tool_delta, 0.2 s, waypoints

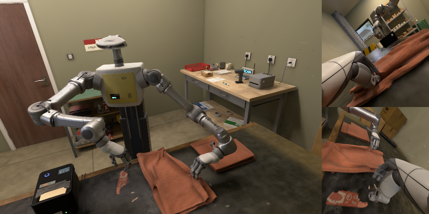R -245 624 688, 0 100 0, 97 0 -24, 44, tips 14 21 134, 25 81 136, 7 81 135, -11 81 131. L 126 728 696, -45 87 -22, 78 50 38, 0, tips 18 -48 132, 25 -62 136, 6 -61 135, -11 -57 132. Base. Camera 768, -3 42 91, 100 8 0

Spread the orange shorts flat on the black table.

R493481501500500502501t500500500i500499500m500500500r500500500 L501481510500501502501t500491497i498511496m500503498r500500500 B499507508
